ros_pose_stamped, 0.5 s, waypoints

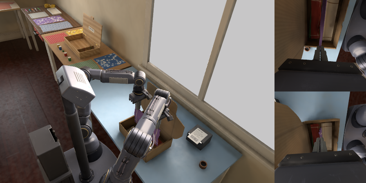R 394 -105 208, -1 0 -100, -100 1 1, 2. L 395 82 208, 0 0 -100, -100 0 0, 2. Base. Camera -166 -624 1070, 48 61 -63, 80 -59 3
right_pose: {position: {x: 0.3939, y: -0.1046, z: 0.2079}, orientation: {x: 0.705, y: -0.709, z: -0.001, w: 0.003}}
right_gripper: {position: 0.0019}
left_pose: {position: {x: 0.3953, y: 0.0824, z: 0.2083}, orientation: {x: 0.706, y: -0.708, z: -0.002, w: 0.001}}
left_gripper: {position: 0.0019}
base: {forward: 0.0000, left: 0.0000, turn_left: 0.000}

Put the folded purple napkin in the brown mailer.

right_pose: {position: {x: 0.3188, y: -0.1040, z: 0.0814}, orientation: {x: 0.705, y: -0.709, z: -0.016, w: 0.016}}
right_gripper: {position: 0.0024}
left_pose: {position: {x: 0.3196, y: 0.0820, z: 0.0815}, orientation: {x: 0.706, y: -0.708, z: -0.016, w: 0.016}}
left_gripper: {position: 0.0029}
base: {forward: 0.0000, left: -0.0001, turn_left: 0.000}
